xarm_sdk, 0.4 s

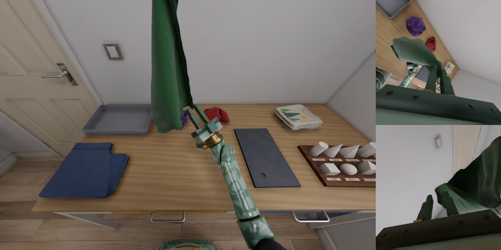R 535 -19 283, 64 56 53, -66 75 -1, 27. L 501 48 630, 47 -38 -79, 42 -69 59, 11. Base. Head 0 46. Camera 146 0 599, 70 0 -72, 0 -100 0
right.set_servo_cartesian([534.7, -19.1, 282.9, -0.7, 58.3, 40.4])
right.set_gripper_position(211)
left.set_servo_cartesian([501.4, 47.7, 630.5, 143.4, -9.4, 38.5])
left.set_gripper_position(83)
base.move(0.0, 0.0, 0.0)
head.move(-0.1, 45.8)

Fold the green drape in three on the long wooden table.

right.set_servo_cartesian([542.0, -13.7, 288.4, -0.6, 58.4, 40.5])
left.set_servo_cartesian([501.2, 47.4, 630.6, 143.4, -9.4, 38.5])
left.set_gripper_position(41)
base.move(0.0, -0.1, 0.0)
